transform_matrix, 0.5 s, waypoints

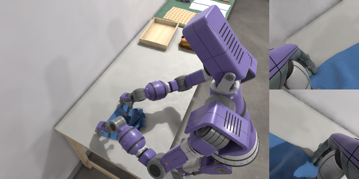R 537 -27 17, 0 0 -100, 97 -25 0, 33, tips 15 23 124, 21 71 125, 4 71 125, -12 72 122. L 560 197 17, 0 0 -100, -100 -5 0, 33, tips 14 -22 124, 21 -70 125, 4 -71 125, -13 -71 121. Base. Camera 167 597 1091, 27 -56 -78, -90 -43 0
right matrix: 0.245 0.969 0.002 0.537 0.969 -0.245 0.001 -0.027 0.001 0.002 -1.000 0.017; gripper: 0.033; thumb: 0.015 0.023 0.124; index: 0.021 0.071 0.125; middle: 0.004 0.071 0.125; ring: -0.012 0.072 0.122
left matrix: 0.045 -0.999 0.001 0.560 -0.999 -0.045 0.002 0.197 -0.002 -0.001 -1.000 0.017; gripper: 0.033; thumb: 0.014 -0.022 0.124; index: 0.021 -0.070 0.125; middle: 0.004 -0.071 0.125; ring: -0.013 -0.071 0.121
base: 0.000 0.000 0.000

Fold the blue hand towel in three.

right matrix: 0.245 0.970 -0.003 0.537 0.970 -0.245 0.000 -0.027 0.000 -0.003 -1.000 0.014; gripper: 0.023; thumb: 0.015 0.028 0.124; index: 0.021 0.065 0.125; middle: 0.004 0.065 0.125; ring: -0.012 0.065 0.122
left matrix: 0.046 -0.999 -0.005 0.559 -0.999 -0.046 0.002 0.197 -0.002 0.005 -1.000 0.013; gripper: 0.000; thumb: 0.020 -0.068 0.105; index: 0.020 -0.044 0.116; middle: 0.004 -0.055 0.120; ring: -0.012 -0.063 0.121
